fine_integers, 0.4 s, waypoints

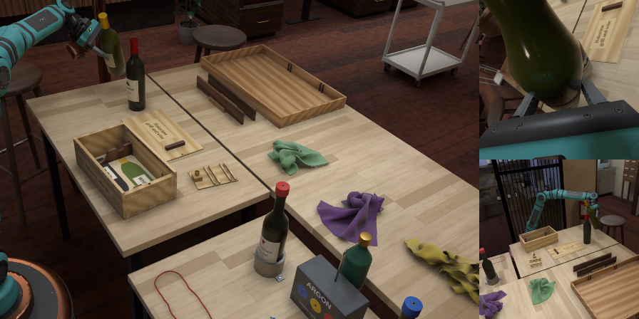R 850 324 227, 52 -61 -59, -85 -35 -39, 73. Base. Camera -231 -1166 1063, 64 48 -60, 64 -76 9
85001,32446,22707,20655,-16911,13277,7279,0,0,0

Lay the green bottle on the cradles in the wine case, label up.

79387,29871,30265,18058,-23762,14700,6264,3,1,-1
